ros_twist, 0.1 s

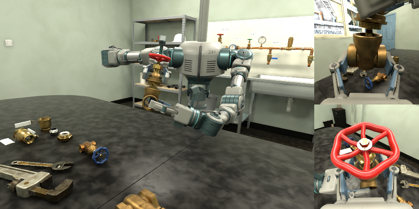R 663 -123 313, 95 14 -28, 19 -96 18, 58. L 672 -131 228, 23 -91 34, -96 -28 -9, 71. Base. Camera 1324 38 396, -94 -22 -25, -23 97 3

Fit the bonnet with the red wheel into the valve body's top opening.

right_twist: {linear: {x: 0.000, y: 0.000, z: 0.000}, angular: {x: 0.00, y: 0.00, z: 0.00}}
right_gripper: {position: 0.048}
left_twist: {linear: {x: 0.000, y: 0.000, z: 0.000}, angular: {x: 0.00, y: 0.00, z: 0.00}}
left_gripper: {position: 0.061}
cmd_vel: {linear: {x: 0.000, y: 0.000}, angular: {z: 0.00}}
